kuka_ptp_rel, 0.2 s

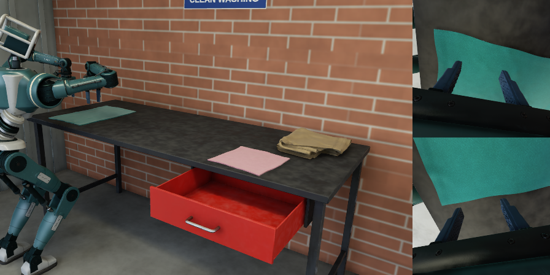R joints 102 36 -88 106 102 -96 -20, 421 -119 928, -1 0 -100, 100 1 -1, 67. L joints 122 34 -112 107 -65 80 -24, 417 121 931, 0 0 -100, 100 0 0, 68. Torso joints 271. Base. Camera -1059 -1895 1377, 81 52 -29, 55 -84 3

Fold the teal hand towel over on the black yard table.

R: PTP_REL {A1 -1.80, A2 -0.54, A3 -0.96, A4 -1.22, A5 -2.02, A6 1.35, A7 -0.45}
R: GRIP(66.1)
L: PTP_REL {A1 -2.25, A2 -0.82, A3 -0.79, A4 -1.50, A5 -1.77, A6 -1.37, A7 -1.23}
